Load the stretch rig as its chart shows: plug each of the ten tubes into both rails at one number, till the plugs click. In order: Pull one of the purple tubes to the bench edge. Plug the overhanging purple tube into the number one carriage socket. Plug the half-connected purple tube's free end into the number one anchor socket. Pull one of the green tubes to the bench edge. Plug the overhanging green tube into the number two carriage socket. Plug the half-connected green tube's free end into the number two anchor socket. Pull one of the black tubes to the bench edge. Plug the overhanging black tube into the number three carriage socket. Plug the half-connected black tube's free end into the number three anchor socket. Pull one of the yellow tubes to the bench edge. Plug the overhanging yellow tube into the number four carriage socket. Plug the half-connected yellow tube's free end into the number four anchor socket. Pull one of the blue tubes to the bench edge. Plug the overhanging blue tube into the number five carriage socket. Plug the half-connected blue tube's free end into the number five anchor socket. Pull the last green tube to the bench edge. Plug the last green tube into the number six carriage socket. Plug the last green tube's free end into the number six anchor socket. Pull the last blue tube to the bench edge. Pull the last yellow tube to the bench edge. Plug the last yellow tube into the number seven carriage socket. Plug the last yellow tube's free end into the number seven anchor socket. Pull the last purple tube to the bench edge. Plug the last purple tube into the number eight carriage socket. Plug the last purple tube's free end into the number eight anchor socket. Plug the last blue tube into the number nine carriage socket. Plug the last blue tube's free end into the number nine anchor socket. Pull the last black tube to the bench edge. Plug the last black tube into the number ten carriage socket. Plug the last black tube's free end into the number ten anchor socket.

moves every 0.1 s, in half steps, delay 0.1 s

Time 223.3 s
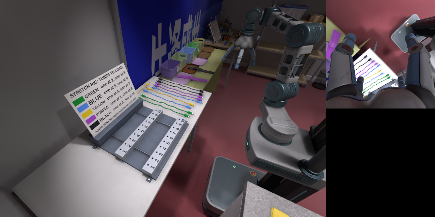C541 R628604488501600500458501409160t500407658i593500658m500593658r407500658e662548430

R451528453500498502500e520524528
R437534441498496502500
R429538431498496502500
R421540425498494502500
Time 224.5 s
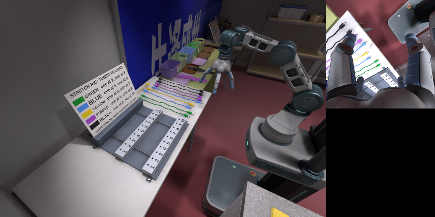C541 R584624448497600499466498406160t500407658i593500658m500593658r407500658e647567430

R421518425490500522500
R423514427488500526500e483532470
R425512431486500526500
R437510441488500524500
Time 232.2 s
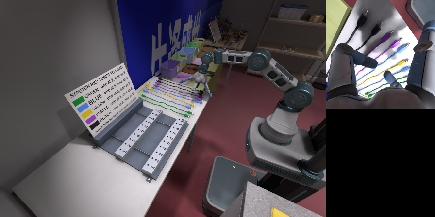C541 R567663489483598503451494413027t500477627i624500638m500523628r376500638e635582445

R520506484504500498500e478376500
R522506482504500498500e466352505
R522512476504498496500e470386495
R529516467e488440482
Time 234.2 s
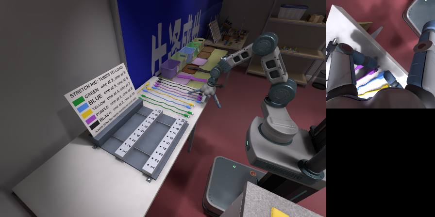C541 R583681478486599507452500412027t500477627i624500638m500523628r376500638e630563444

R480508510
R474504512
R472502514502500500500
R474502514
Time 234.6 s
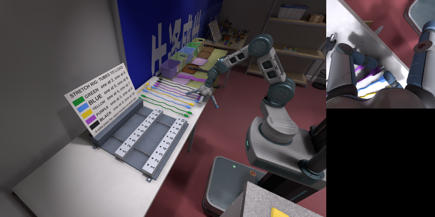C541 R578682481486599508452500412026t500477627i624500638m500522627r376500638e626565446

R482500508
hold
Rm500501500
hold
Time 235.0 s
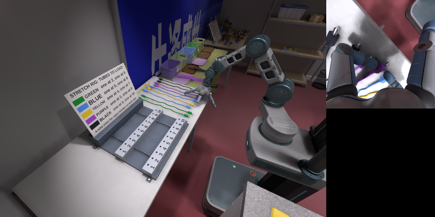C541 R576682482486599508452500412026t500477627i624500638m500522627r376500638e625566447

hold
Rt500505500m500496500
hold
Rt500505500m500495500
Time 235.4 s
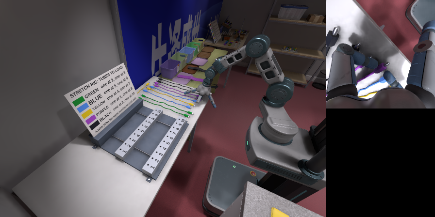C541 R576682482486599508452501412023t500480627i624500638m500521627r376500638e625566447

Rt500505500m500495500
Rt500505500m500495500
Rt500505500m500495500
Rt500505500m500495500
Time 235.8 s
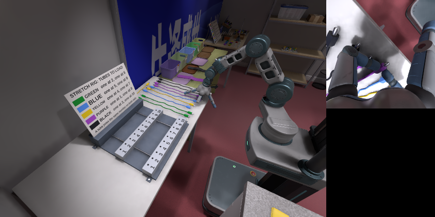C541 R576682482486599508452501412010t500487627i624500638m500515627r376500638e625566447

Rt500500499m500499499
Rt500501497i498500502m500497496r504500503
Ri495500504r507500506
Rt500504498i493500506m500495497
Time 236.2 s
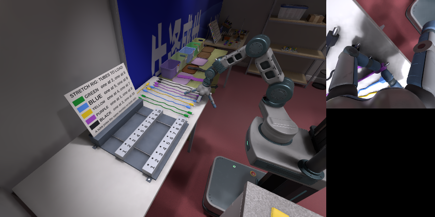C541 R576682482486599508452501412009t500487627i623500639m500514627r378500639e625566447

Rt500504498i493500506m500495497r507500505
Ri493500505r507500505
Rt500504497i493500505m500494495r507500505
Ri493500505r507500505
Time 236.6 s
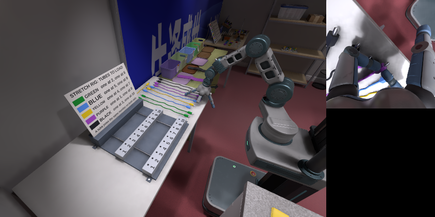C541 R576682482486599508452501412008t500487627i613500647m500514627r386500646e625566447

Ri493500505r507500505
R500490500i493500505r507500505
R502480500
R508466496i498500501r507500504
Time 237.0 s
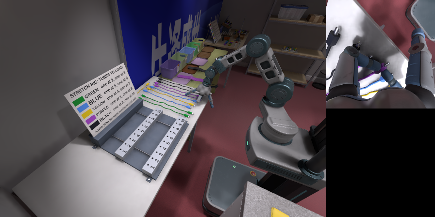C541 R576681482486599508452501412008t500487627i607500652m500514627r391500650e625565446

R516460492500500502500i501500499r508500504
R538472477502500504500
R559492467504500506500i498500501r507500504
R573504459504502508500
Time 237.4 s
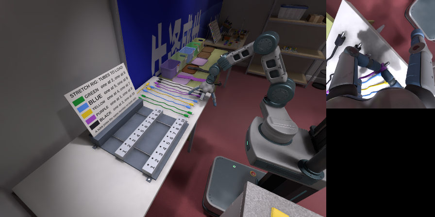C541 R583675477484598510452501412008t500487627i606500652m500514627r399500654e634559441

R577510457504502508500i496500502
R573516459502500508500
R565520463502500506500
R556524471i497500501r501500500
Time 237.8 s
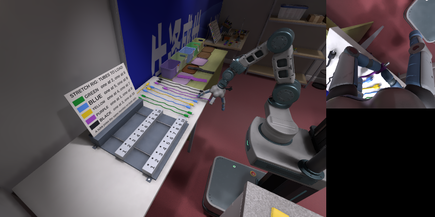C541 R597677470478597512451500413008t500487627i602500654m500514627r402500656e642556437

R544524475e516504496
R526516486i496500502e514506496
Re506504498
hold
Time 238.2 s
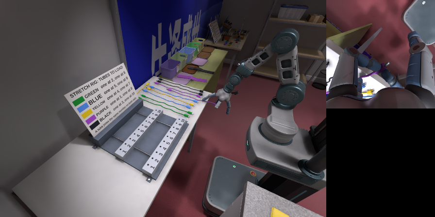C541 R604681466478597513451500413008t500487627i599500655m500514627r402500655e647556435

hold
hold
Rt500503497i502500499m500495495r498500499
Rt500496499i513500493m500501498r488500493
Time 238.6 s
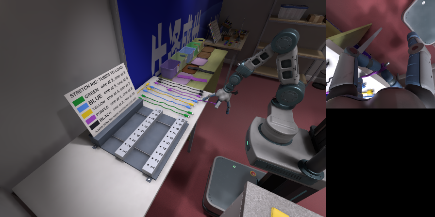C541 R604681466478597513451500413008t500487627i598500656m500514627r402500655e647556435

Rt500490500i519500488m500509500r485500491
Rt500490500i517500489m500511501r480500487
Rt500491501i514500490r484500488
Ri511500491r488500491
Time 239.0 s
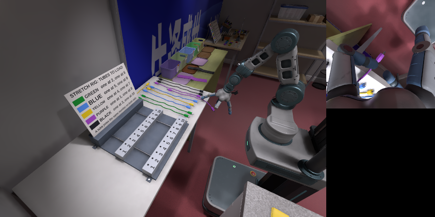C541 R604681466478597513451500413026t500478627i615500645m500522627r385500645e647556435

Ri507500494
hold
hold
hold
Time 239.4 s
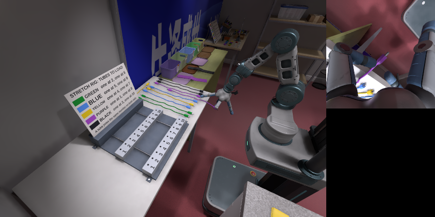C541 R604681466478597513451500413032t500474628i624500638m500525628r376500638e647556435

R500496500
R500488500
R496476502496500494500
R490462506492500484500
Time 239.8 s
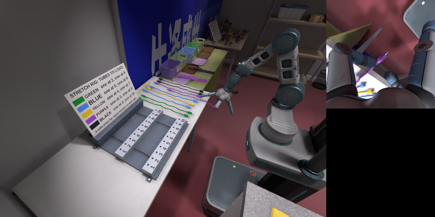C541 R604680466479597512451500413032t500474628i624500638m500525628r376500638e648555435

R484460508490500480500
R486464506490500482500
R492476504494500488500
hold
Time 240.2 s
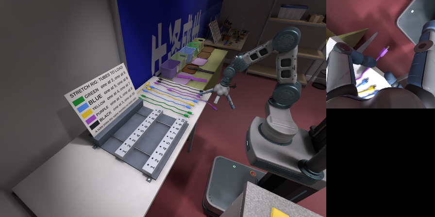C541 R602672467490599506451500413032t500474628i624500638m500525628r376500638e647554434

hold
hold
Rt500498503i499500501m500502503r502500501
Rt500485519i492500507m500515519r509500507
Rt500464529i481500514m500541530r519500514
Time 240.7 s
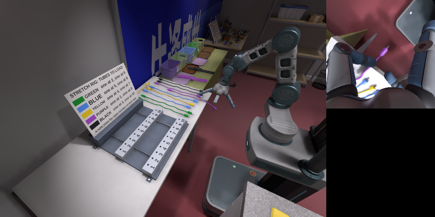C541 R602672467491599506451501413034t500473630i623500639m500526630r377500639e646553434

Rt500445525i474500517m500556526r525500516
Rt500452511i477500513m500548513r523500513
hold
Rt500487498m500516498r507500503
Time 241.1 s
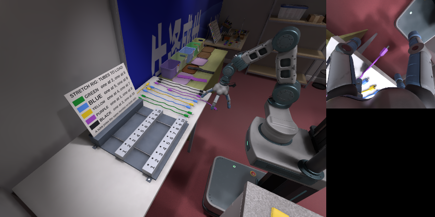C541 R602672467491599506451501413154t500412659i596500657m500585659r404500656e646553434

hold
Rt500497499
R498498500498504498500t500511499i487500500m500490499r513500500
R498498500496510496500t500512500
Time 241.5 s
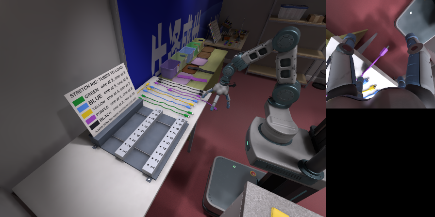C541 R602671467492600505450500413160t500410658i591500658m500591658r409500658e646553434

R496500502496514494500t500511500i489500500m500490500r511500500
R496500504496516492500t500511500i490500500m500490500r511500500
R496500504494514492500t500511500i489500500m500489500r512500500
R496500502494514494500t500511500i489500500m500489500r511500500
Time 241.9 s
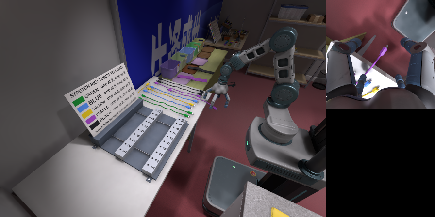C541 R601671468496600503442500418135t500424658i578500658m500578658r423500658e644554435

R496498502496516494500t500511500i490500500m500490500r511500500
R494498502498516492500t500511500i489500500m500489500r511500500
R496500504496516492500t500511500i489500500m500489500r511500500
R496500504496514492500t500511500i489500500m500489500r511500500
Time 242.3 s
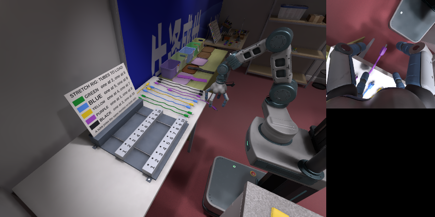C541 R600671468502600500433501425108t500438658i565500658m500565658r436500658e640555437

R496498502496514492500t500511500i489500500m500489500r511500500
R494498502498516492500t500512500i489500500m500489500r512500500
R496500502498516492500t500512500i488500500m500488500r512500500
R496500502498514492500t500513500i488500500m500488500r512500500
